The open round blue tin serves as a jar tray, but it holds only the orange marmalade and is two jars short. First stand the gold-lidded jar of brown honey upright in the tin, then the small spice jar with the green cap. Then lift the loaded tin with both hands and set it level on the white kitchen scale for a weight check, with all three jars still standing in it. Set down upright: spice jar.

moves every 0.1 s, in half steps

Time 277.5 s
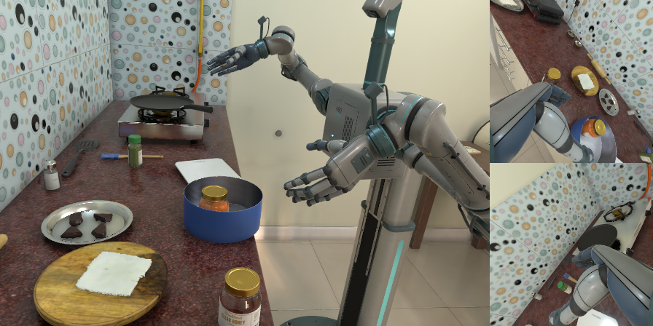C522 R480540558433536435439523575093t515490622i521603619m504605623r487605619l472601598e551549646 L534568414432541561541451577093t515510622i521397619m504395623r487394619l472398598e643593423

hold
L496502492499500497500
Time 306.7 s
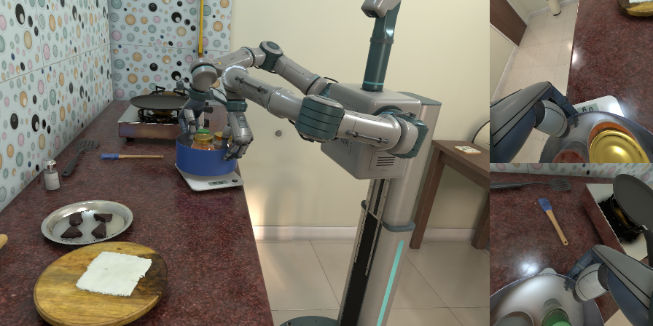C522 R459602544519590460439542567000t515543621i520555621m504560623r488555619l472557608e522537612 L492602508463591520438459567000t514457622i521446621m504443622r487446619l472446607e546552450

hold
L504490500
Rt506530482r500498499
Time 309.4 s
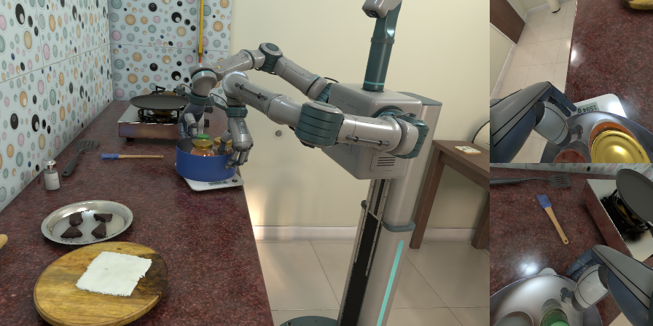C522 R459604544518590460439543567026t515527622i521568623m504568622r487568619l472570608e522539613 L492605508462590521438458566026t515473622i521431623m504432623r488431620l472429608e546556449

R501452498 L500454500
R502436501 L503436499
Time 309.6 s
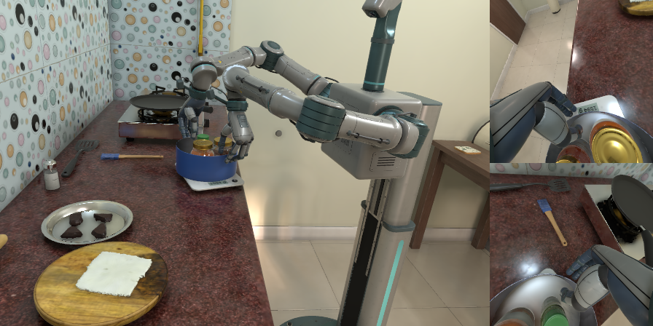C522 R459599544518590460439542567026t515527622i521568623m504568622r487568619l472570608e523537612 L492599508462590521438458566026t515473622i521432623m504432623r488431620l472429608e546553450

R512422502 L513422500
R525414501 L523414502
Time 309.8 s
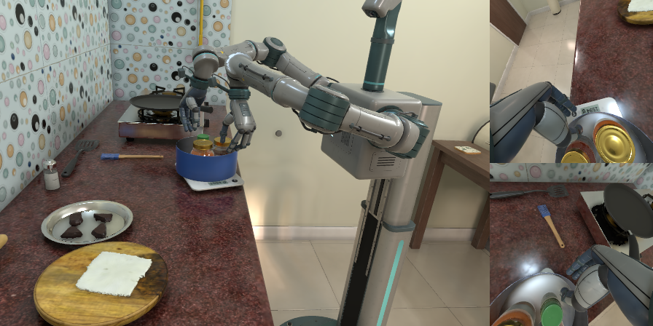C522 R460590544518590460439542567026t515527622i521568623m504568622r487568619l472570608e525534612 L494590508462590521438458566026t515473622i521432623m504432623r488431620l472430608e548547450

R542420503 L544420504e521454495
R556428504 L558428505e524464488
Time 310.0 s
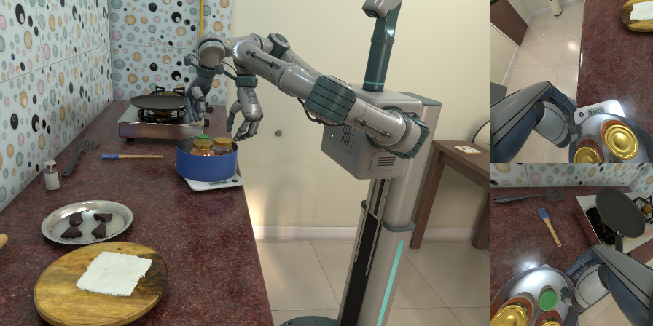C522 R465581545518590460439542567026t515527622i521568623m504568622r487568619l472570608e528530614 L499582509461590521438458566026t515473622i521432623m504432623r488431620l472430608e550542450

R561442504 L561442504e525466486
R556454504 L556456504e528462489
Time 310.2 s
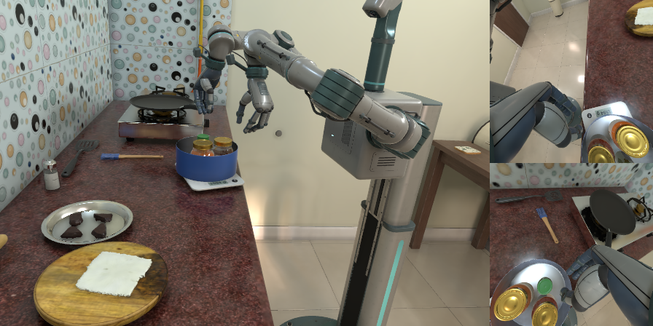C522 R472575545518590460439542567026t515527622i521568623m504568622r487568619l472570608e531527616 L506575509461590521438458566026t515473622i521432623m504432623r488431620l472430608e553538448

R542470503 L542470503e522470493
R529482502 L526480504
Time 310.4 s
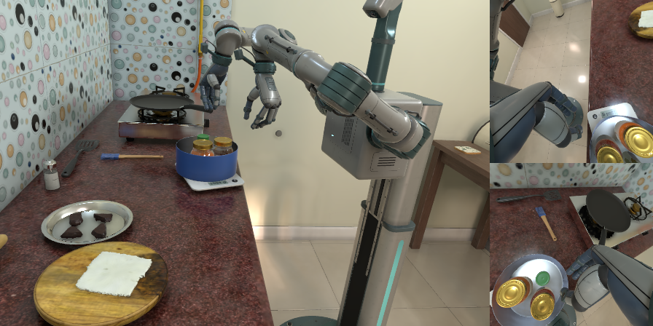C522 R477572545518590460439542567026t515527622i521568623m504568622r487568619l472570608e534526618 L510573509461590521438458566026t515473622i521432623m504432623r488431620l472430608e555535447

R513490500 L510490502500500500500
L503498499
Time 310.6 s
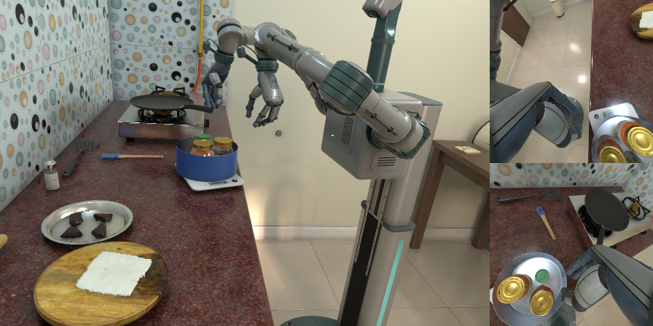C522 R478571545518590460439542567026t515527622i521568623m504568622r487568619l472570608e535526619 L511572510461590521438458566026t515473622i521432623m504432623r488431620l472430608e556534447

hold
R500502500
